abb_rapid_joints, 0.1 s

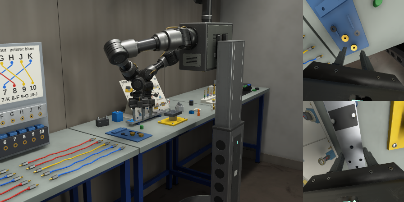R joints 69 -17 -115 55 -63 -7 75, 459 75 33, 0 0 -100, -100 0 0, 56. L joints 77 67 -124 132 -56 -33 -73, 270 390 112, 0 0 -100, -63 -77 0, 41. Torso joints 932. Base. Camera -866 1745 613, 59 -77 -22, -79 -61 -1
T_ROB_R: MoveAbsJ [68.6,-16.8,-115.2,55.2,-63.1,-6.6,75.0], vmax, fine, tool0;
T_ROB_R: g_MoveTo 55.7;
T_ROB_L: MoveAbsJ [77.0,66.5,-123.5,131.9,-56.3,-32.7,-72.5], vmax, fine, tool0;
T_ROB_L: g_MoveTo 41.4;
Set_torso [932.4];
Set_base [0.0,0.0,0.0];

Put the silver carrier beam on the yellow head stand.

T_ROB_R: MoveAbsJ [71.6,-12.6,-111.1,69.2,-67.6,-10.9,82.9], vmax, fine, tool0;
T_ROB_R: g_MoveTo 45.7;
T_ROB_L: MoveAbsJ [77.0,66.5,-123.6,132.3,-56.4,-33.1,-72.2], vmax, fine, tool0;
